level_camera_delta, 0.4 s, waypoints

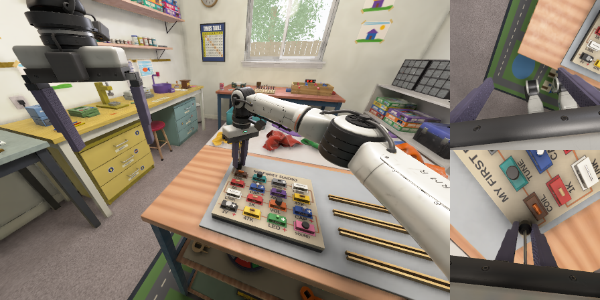R 57 370 492, 0 100 0, -89 0 -46, 24. L -236 153 284, 0 100 0, 97 0 22, 128. Base. Camera 430, 0 53 85, 100 0 0

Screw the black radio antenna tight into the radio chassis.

R500500500500517500495
